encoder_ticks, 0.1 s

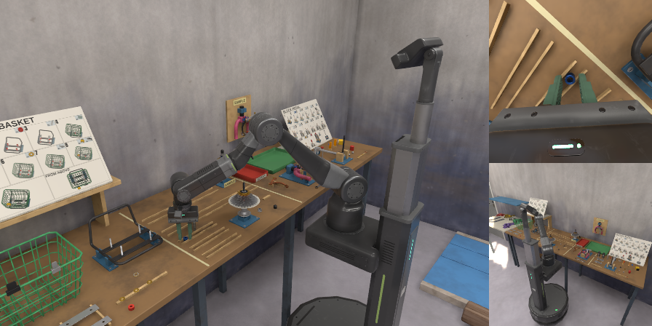R joints -56 60 56 0 64 101, 480 500 20, 0 0 -100, 71 71 0, 27. Torso joints 445. Base. Camera -481 1251 812, 61 -70 -38, -76 -65 -1
1415,2725,2688,2049,2776,3193,27,445,0,0,2048

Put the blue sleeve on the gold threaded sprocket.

1415,2726,2688,2049,2776,3193,8,445,0,0,2048
